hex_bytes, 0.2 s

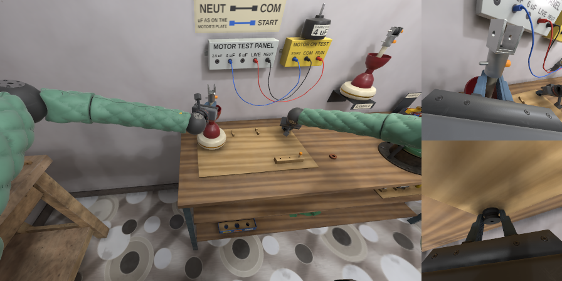R 493 639 829, 20 81 55, -94 0 34, 35. L 5 399 717, 33 9 94, 94 0 -33, 21. Base. Head -6 41. Camera 665, 0 67 74, 100 0 0

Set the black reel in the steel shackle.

7EF7F27DF800800800FFA800800800800800800E6F800800800800800
